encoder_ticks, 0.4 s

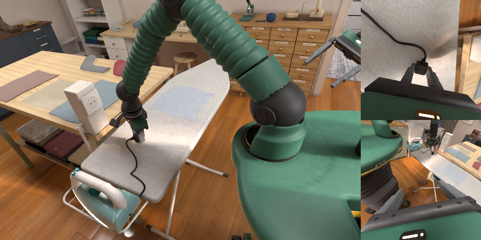R joints 15 31 13 108 44 74 16, 411 -30 1118, -27 77 -58, 76 54 36, 110. L joints 52 46 -21 106 60 28 16, 274 639 927, 24 16 -96, 67 69 28, 36. Torso joints 727. Base. Camera -333 318 1505, 76 18 -62, 14 -98 -11
2224,2399,2200,3275,2554,2887,2229,110,2644,2568,1804,3257,2730,2364,2228,36,727,0,0,2048

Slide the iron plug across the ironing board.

2224,2399,2200,3274,2553,2888,2228,110,2733,2700,1747,2999,2630,2677,2394,33,727,0,0,2048
